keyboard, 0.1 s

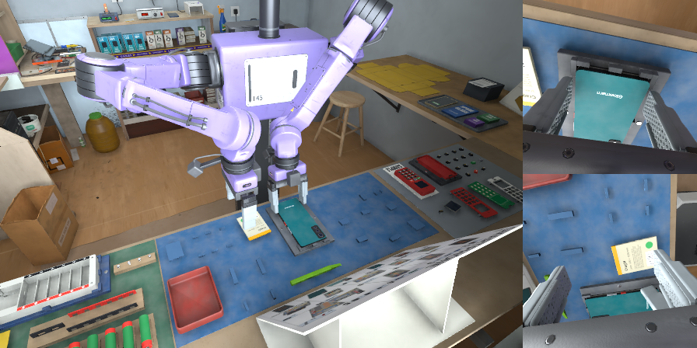R -48 480 473, 0 100 0, -41 0 91, 94. L 80 583 595, 9 97 -21, 91 0 41, 81. Base. Camera 618, 0 62 78, 100 0 0

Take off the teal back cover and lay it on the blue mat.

-
